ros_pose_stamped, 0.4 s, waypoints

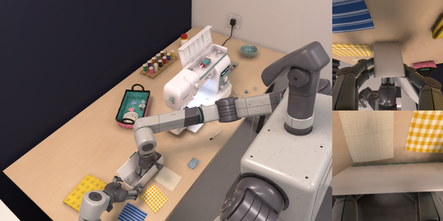R 553 124 7, 7 0 -100, 0 100 0, 8, tips 0 -16 129, 12 10 130, -12 9 130. L 547 229 53, 7 -80 -59, 99 0 11, 49, tips 0 35 145, 12 -32 146, -12 -30 147. Camera 19 583 1072, 47 -54 -70, -79 -61 -6
right_pose: {position: {x: 0.5534, y: 0.1241, z: 0.0072}, orientation: {x: -0.001, y: 0.999, z: -0.002, w: 0.036}}
right_gripper: {position: 0.0081}
right_thumb: {thumb_x: 0.0000, thumb_y: -0.0157, thumb_z: 0.1287}
right_index: {index_x: 0.0115, index_y: 0.0096, index_z: 0.1304}
right_middle: {middle_x: -0.0115, middle_y: 0.0095, middle_z: 0.1304}
left_pose: {position: {x: 0.5466, y: 0.2286, z: 0.0534}, orientation: {x: 0.648, y: 0.614, z: -0.280, w: 0.354}}
left_gripper: {position: 0.0491}
left_thumb: {thumb_x: 0.0000, thumb_y: 0.0352, thumb_z: 0.1447}
left_index: {index_x: 0.0115, index_y: -0.0321, index_z: 0.1461}
left_middle: {middle_x: -0.0115, middle_y: -0.0299, middle_z: 0.1465}

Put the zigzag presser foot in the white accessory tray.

right_pose: {position: {x: 0.5539, y: 0.1241, z: 0.0075}, orientation: {x: -0.001, y: 0.999, z: -0.001, w: 0.037}}
right_gripper: {position: 0.0146}
right_thumb: {thumb_x: 0.0000, thumb_y: -0.0194, thumb_z: 0.1289}
right_index: {index_x: 0.0115, index_y: 0.0127, index_z: 0.1305}
right_middle: {middle_x: -0.0115, middle_y: 0.0126, middle_z: 0.1305}
left_pose: {position: {x: 0.5467, y: 0.2285, z: 0.0533}, orientation: {x: 0.647, y: 0.614, z: -0.281, w: 0.354}}
left_gripper: {position: 0.0345}
left_thumb: {thumb_x: 0.0000, thumb_y: 0.0031, thumb_z: 0.1340}
left_index: {index_x: 0.0115, index_y: -0.0054, index_z: 0.1383}
left_middle: {middle_x: -0.0115, middle_y: -0.0030, middle_z: 0.1376}
